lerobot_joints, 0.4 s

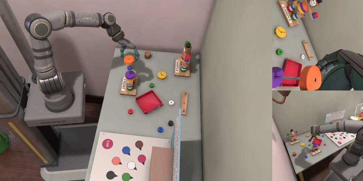R joints -105 18 -74 111 -31 55 53, 425 135 999, -8 -42 -91, 98 -20 0, 47, tips 13 10 104, 18 70 105, 3 69 106. Torso joints 508. Base. Camera 399 -717 1961, 4 56 -83, 100 -8 -1
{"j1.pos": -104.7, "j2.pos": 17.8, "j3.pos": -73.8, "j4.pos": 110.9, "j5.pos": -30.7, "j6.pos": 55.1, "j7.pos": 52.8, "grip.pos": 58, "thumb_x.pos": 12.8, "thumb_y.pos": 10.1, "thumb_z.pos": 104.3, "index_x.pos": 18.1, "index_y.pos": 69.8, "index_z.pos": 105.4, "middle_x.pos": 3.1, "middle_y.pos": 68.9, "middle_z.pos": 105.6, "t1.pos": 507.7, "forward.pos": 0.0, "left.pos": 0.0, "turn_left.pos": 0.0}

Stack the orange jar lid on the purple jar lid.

{"j1.pos": -102.0, "j2.pos": 20.0, "j3.pos": -71.7, "j4.pos": 113.0, "j5.pos": -29.1, "j6.pos": 50.9, "j7.pos": 54.0, "grip.pos": 40, "thumb_x.pos": 11.9, "thumb_y.pos": 17.1, "thumb_z.pos": 104.3, "index_x.pos": 17.8, "index_y.pos": 65.8, "index_z.pos": 105.3, "middle_x.pos": 3.9, "middle_y.pos": 66.0, "middle_z.pos": 104.7, "t1.pos": 507.7, "forward.pos": 0.0, "left.pos": 0.1, "turn_left.pos": 0.0}
